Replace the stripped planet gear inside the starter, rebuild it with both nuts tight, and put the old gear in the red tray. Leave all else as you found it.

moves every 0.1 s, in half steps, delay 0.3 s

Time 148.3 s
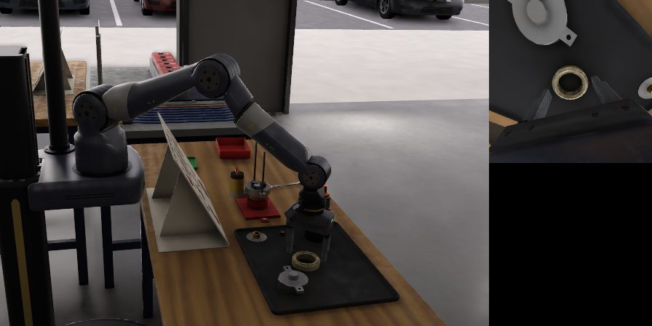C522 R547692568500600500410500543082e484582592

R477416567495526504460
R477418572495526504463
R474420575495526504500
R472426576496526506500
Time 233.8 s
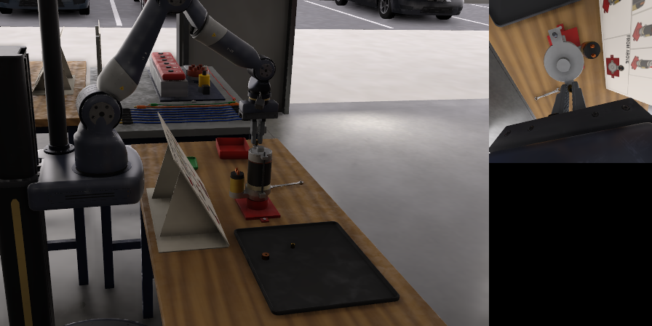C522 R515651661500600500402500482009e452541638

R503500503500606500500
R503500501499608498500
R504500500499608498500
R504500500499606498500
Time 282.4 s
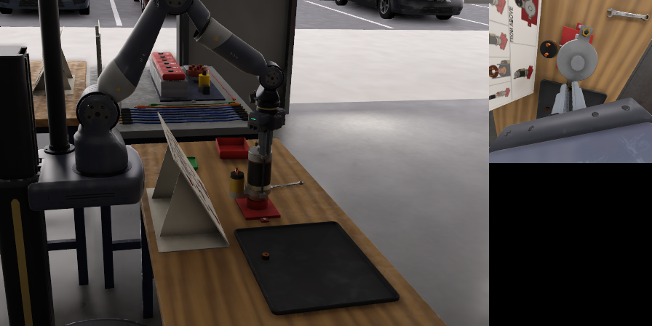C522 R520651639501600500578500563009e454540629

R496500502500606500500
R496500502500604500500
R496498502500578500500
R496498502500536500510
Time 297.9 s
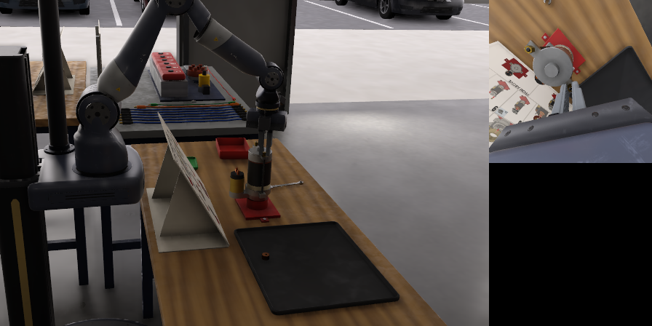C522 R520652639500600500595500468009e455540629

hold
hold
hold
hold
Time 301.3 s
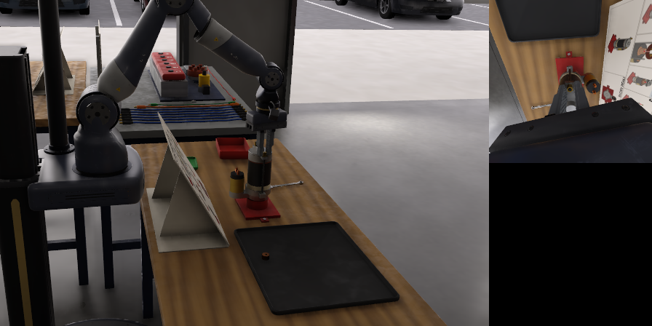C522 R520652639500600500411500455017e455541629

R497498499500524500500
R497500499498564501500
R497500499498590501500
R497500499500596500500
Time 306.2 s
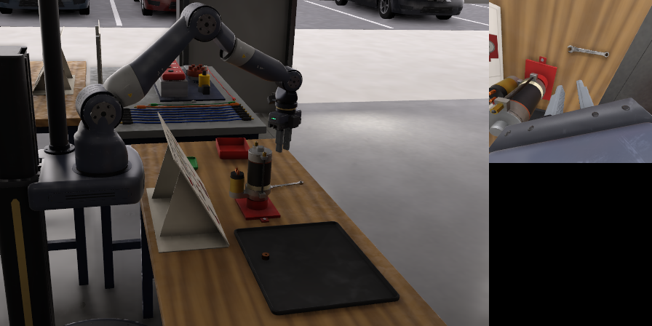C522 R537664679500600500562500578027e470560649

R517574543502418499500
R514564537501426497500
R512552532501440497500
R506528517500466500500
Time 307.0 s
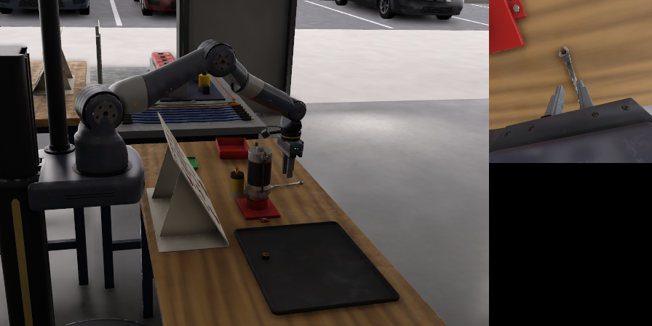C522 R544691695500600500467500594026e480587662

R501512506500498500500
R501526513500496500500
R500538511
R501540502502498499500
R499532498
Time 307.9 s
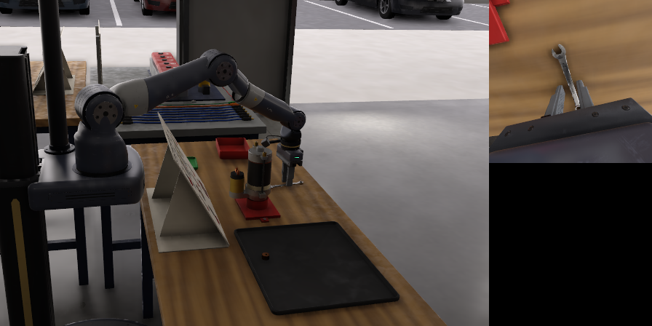C522 R544700697500600500464500593026e482595663

hold
hold
hold
hold
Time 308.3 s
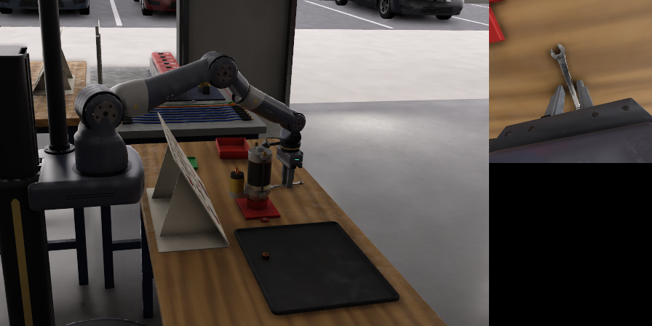C522 R544701697500600500464500593025e482596663

hold
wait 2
R497470497500488500500
R494438496500472500500
R484416489500450500500
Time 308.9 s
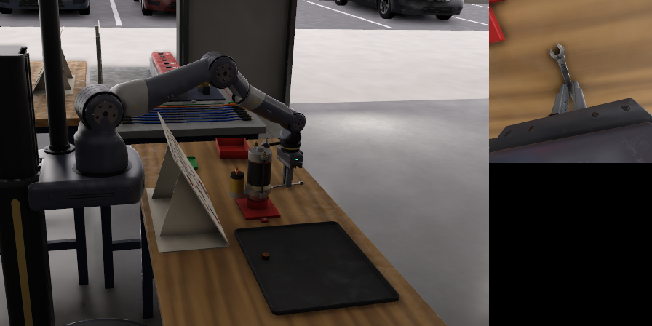C522 R544701697500600500464500593010e482596663

R472408482500434500500
R463406477500428500500
R460406474501424502500
R459410472501426502500
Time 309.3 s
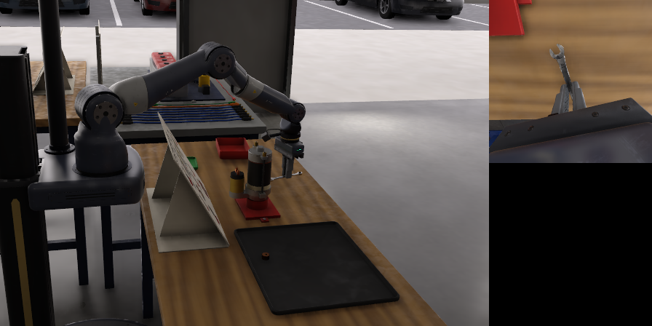C522 R543690696500600500445500584010e480586662

R459408472500426500500
R459408472500424500500
R457410473499426503500
R454414470501426502500
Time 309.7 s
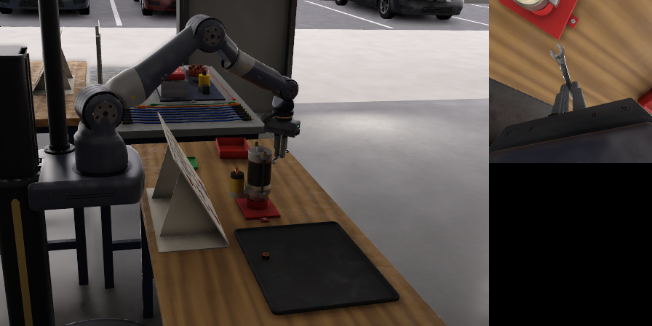C522 R535671691500600501409500542010e472567657

R445424465500426500500
R432446456500426500500
R421464450500424500500
R417476447500426500500
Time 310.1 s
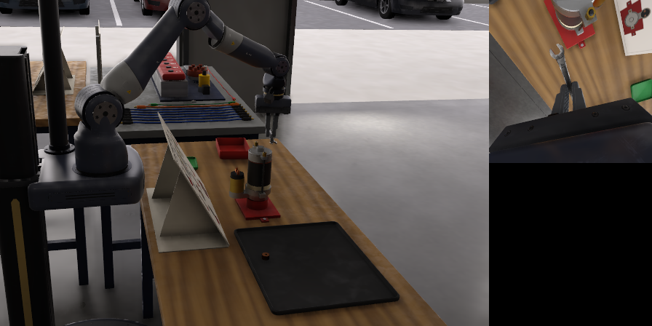C522 R525651686500600501401500486010e460551651

R415482446500426500500
R418500449501424502500
R430520457499430503500
R457542473498452501500
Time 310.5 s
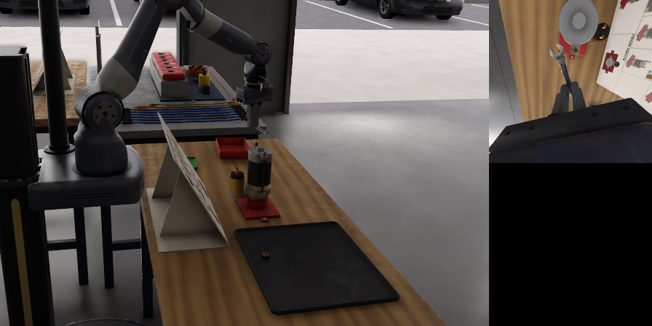C522 R509642676500600500424501436010e446538643

R484552489500476500500
R499536498
hold
hold
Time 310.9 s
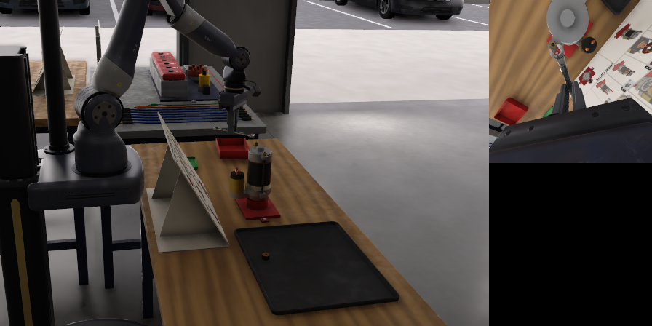C522 R496645667500600500460500408010e438533638

hold
hold
R504500498500502500500
R506500499
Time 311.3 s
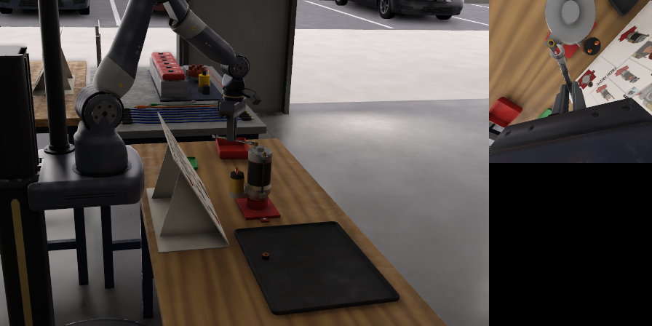C522 R495651667500600500466500406010e441535639

R508500499500502500500
R510498498
R510498498
R508498499
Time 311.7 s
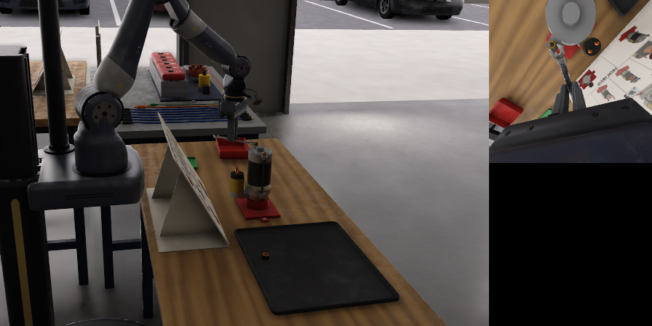C522 R496651667500600500465500406010e441535639

R505498498
hold
hold
hold
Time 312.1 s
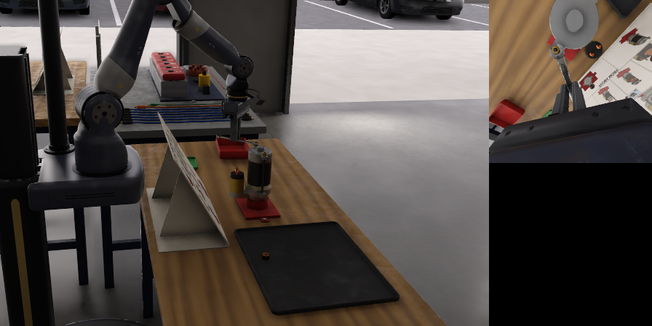C522 R498651667499600500464500407010e442536639

R501500508500516500500
R505500515499532498500
R508500518499538498500
R510498517502538499500
R513498518502540499500
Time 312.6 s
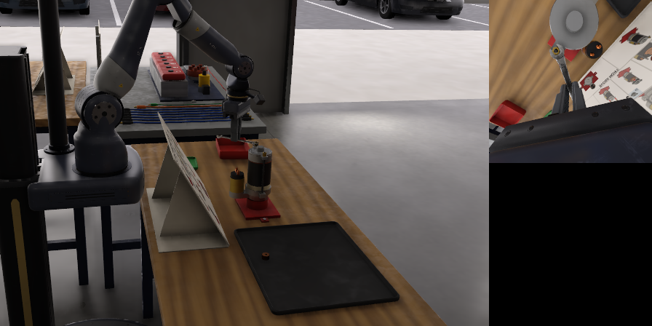C522 R498651668500600500460500408010e443536640

R513498518502540499500
R514498516500538500500
R515498515500538500500
R517498514502538499500
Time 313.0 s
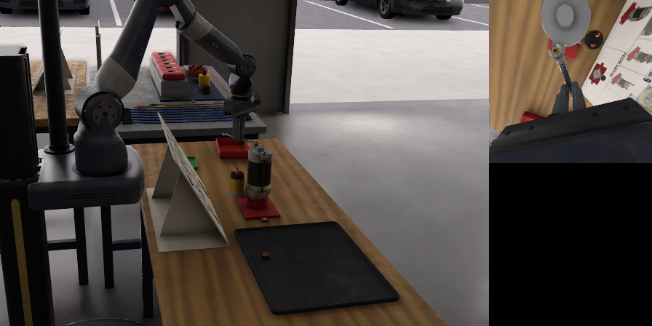C522 R501651672500600500436500424010e445537642

R519498513502540499500
R520500511502540499500
R520500511502538499500
R521500508500538500500
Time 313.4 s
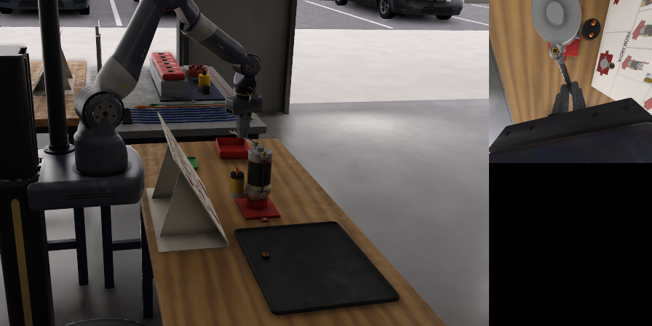C522 R504651675500600500417500445010e447539644

R523500507500540500500
R524500505501540497500
R523500503501540497500
R524500500501540497500
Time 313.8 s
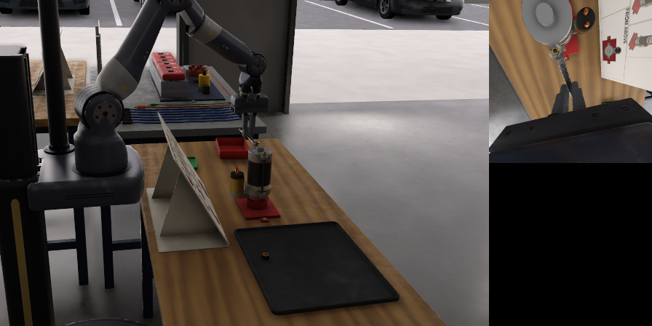C522 R509651678499600500404499470010e450541646

R526500499500540500500
R525500498500540500500
R526500495501540497500
R525500493501540497500
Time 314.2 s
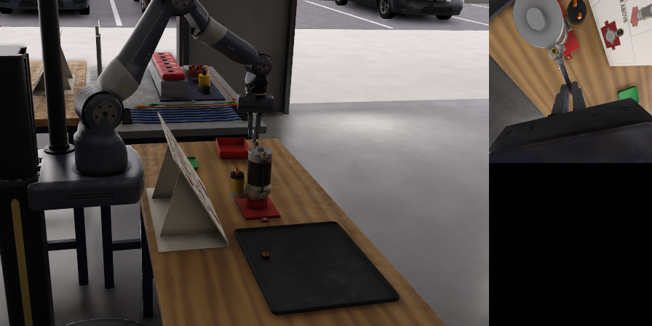C522 R513651679500600500400500499010e453543646

R527500492499542498500
R526500490499542498500
R527500488501542497500
R527500486501540497500
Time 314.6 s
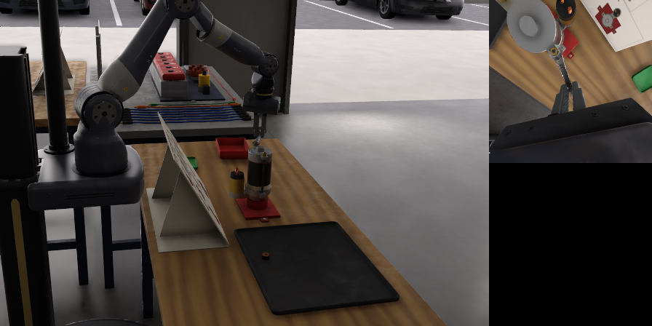C522 R517651678499600500403499523011e456546647

R526500484499540498500
R524500480498542496500
R525500478498542496500
R524500476499542498500
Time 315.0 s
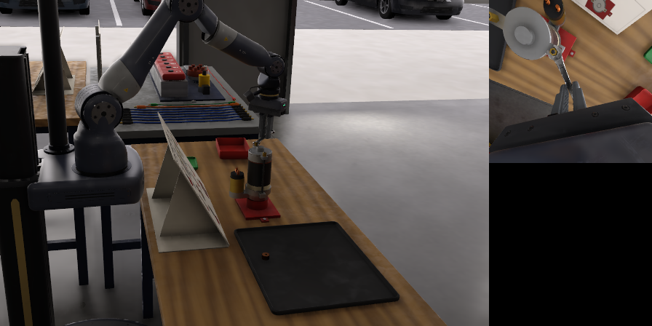C522 R522651677499600501415499553011e459547646

R522500475499540498500
R521500473497540497500
R519500470497540497500
R518500468497542497500
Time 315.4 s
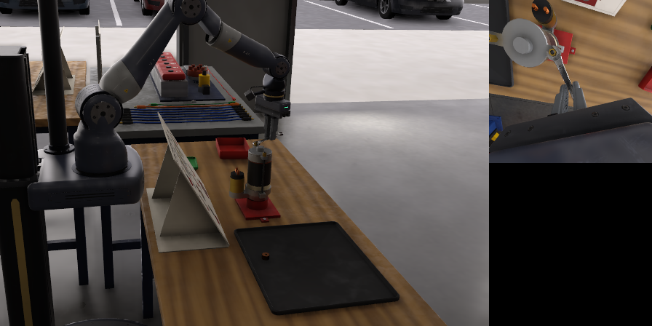C522 R526651674499600501434498575012e461549645

R516500467497542497500
R513500466497540499500
R512500464497542499500
R510500463497542497500
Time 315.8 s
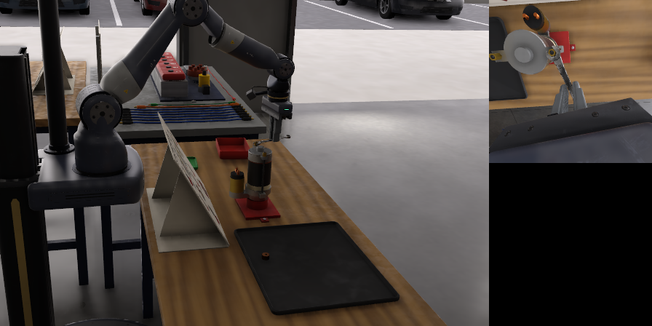C522 R529651671499600501458498591012e462549643

R507500462495542498500
R504500459496542500500
R501500458496542500500
R499500459496540500500
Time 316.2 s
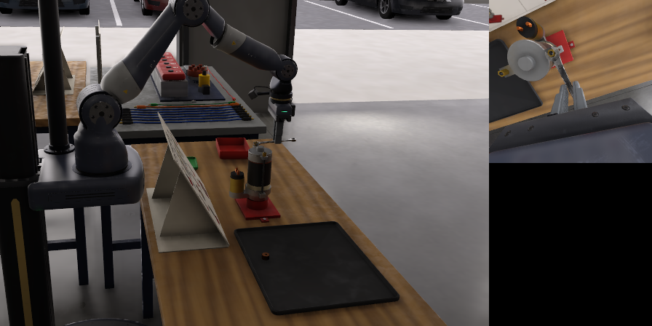C522 R531651667500600502482498598012e463549641

R495500459496540500500
R492500458495542502500
R490500458495540502500
R490500467495526502500
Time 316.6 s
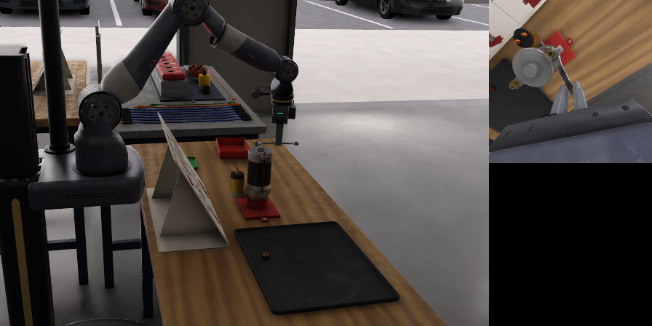C522 R532651662501600502515497599013e463548639

R490500474
hold
hold
R496500486495490502500
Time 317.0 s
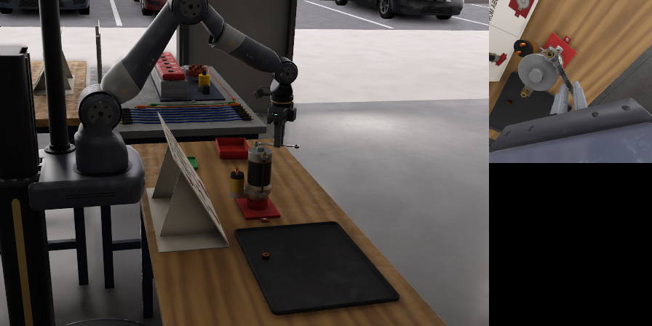C522 R531651658501600503538497593013e462547637

R499500494495476502500
R501498502496472502500
R501498506498474501500
R501500506497484499500
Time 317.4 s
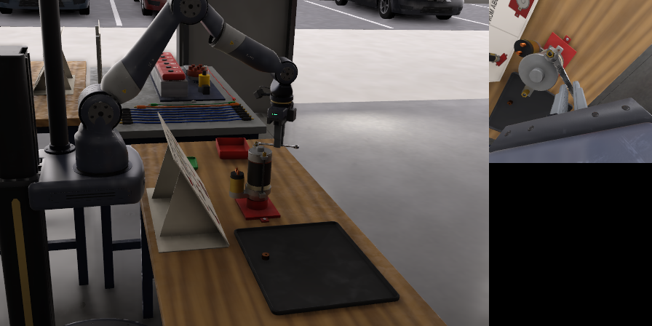C522 R532651658501600502535498594012e462547637

hold
hold
hold
hold
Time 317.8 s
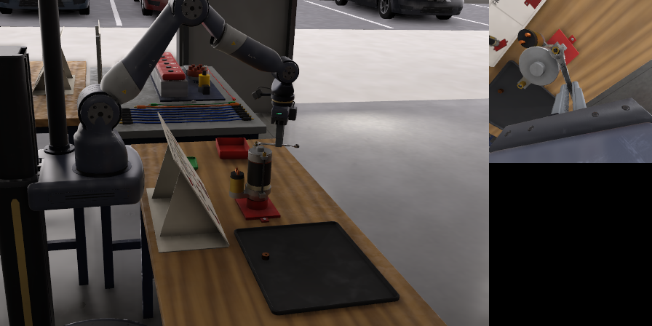C522 R532651659500600500518500598010e463548638

hold
R503498501
R504498500
R507498501
R507498501
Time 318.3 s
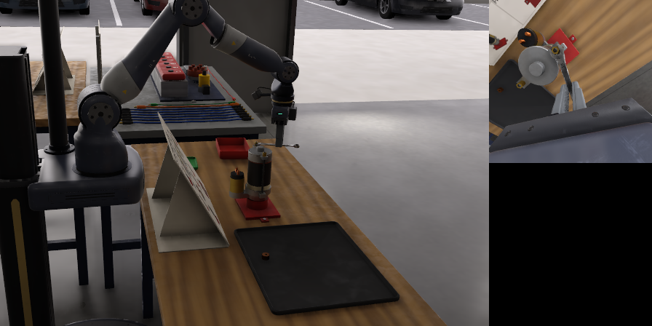C522 R532651659500600500517500598010e463548638

R507498501
R504498500
hold
R500498500
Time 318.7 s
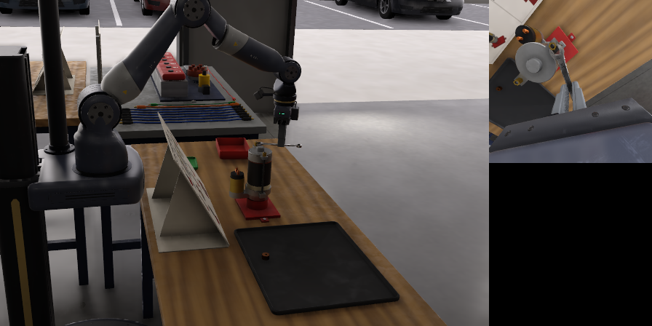C522 R534651659500600500517500598010e464549639

hold
hold
R504500498500498500500
R510500502500494500500
R507498521500470500500
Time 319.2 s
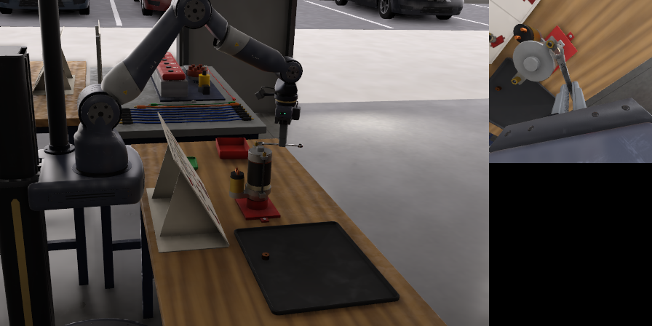C522 R535651659500600500518500598010e464550639

R498496540500444500500
R489498549500434500500
R484500549500432500500
R478498545502432499500
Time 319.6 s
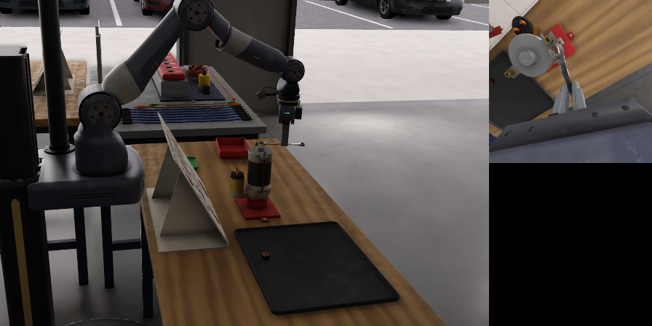C522 R536651663500600500502500600010e466551640

R472498541503432501500
R465496533501432502500
R461498526500436500500
R473498514500460500500
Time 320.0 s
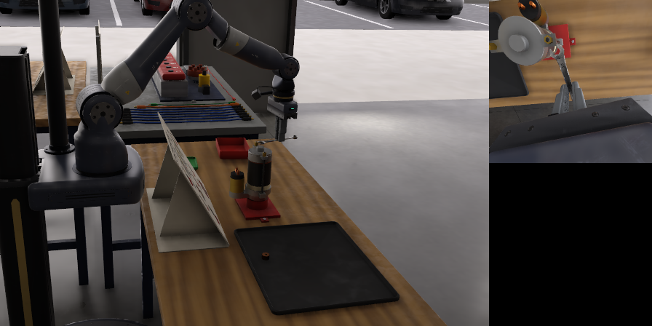C522 R533651673500600500452500588010e464552645

R490498502500486500500
hold
hold
R493498503502488499500
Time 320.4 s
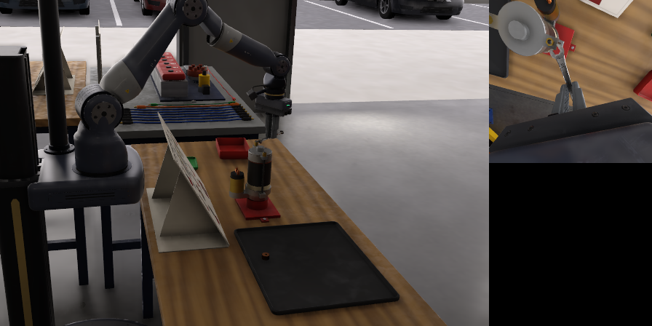C522 R527651678500600500423500564010e461550647

R484498509502474499500
R478498510500470500500
R477498508500470500500
R478496505500470500500
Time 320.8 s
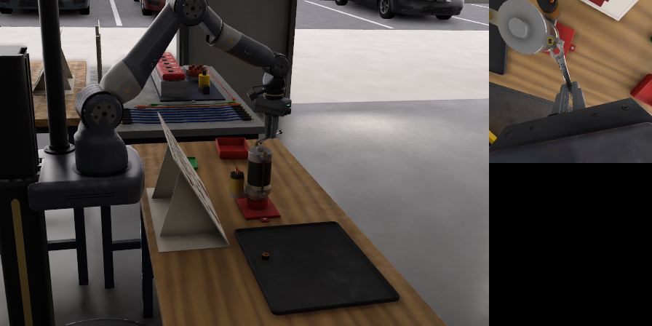C522 R526651679500600500419500559010e461550647

R480496504500470500500
R486498502500482500500
hold
hold
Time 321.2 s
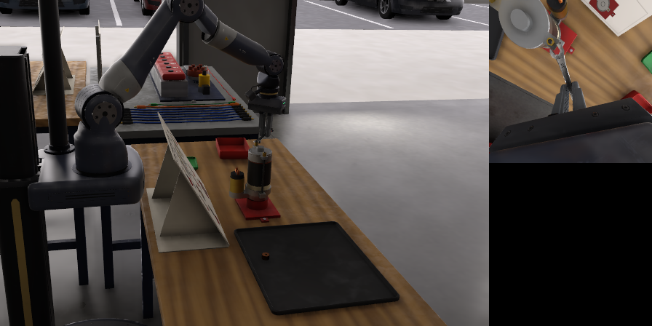C522 R521651681500600500408500539010e458548648

hold
R498500496
R499500492
R499498487
R498496486
R499498487
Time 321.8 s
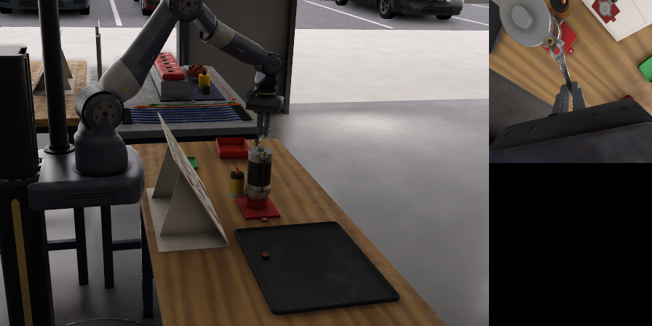C522 R520651681500600500406500534010e457547648

R497498484
R496498482
hold
R497500484
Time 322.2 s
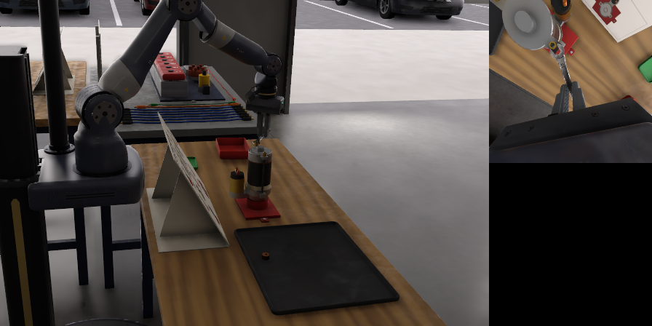C522 R520651680500600501406500534010e457546647

hold
hold
R497502493
R497502499
